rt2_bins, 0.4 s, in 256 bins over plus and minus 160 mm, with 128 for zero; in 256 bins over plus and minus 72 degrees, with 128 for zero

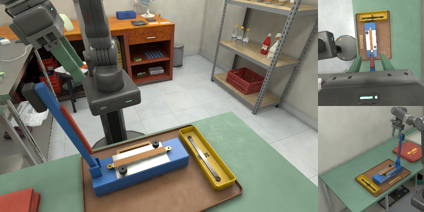R 541 -134 413, 3 33 -94, 100 -7 1, 56. Base. Camera 928 -133 573, -73 35 -59, 44 90 -1

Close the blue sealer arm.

0 123 72 137 154 126 128 125 128 128 128
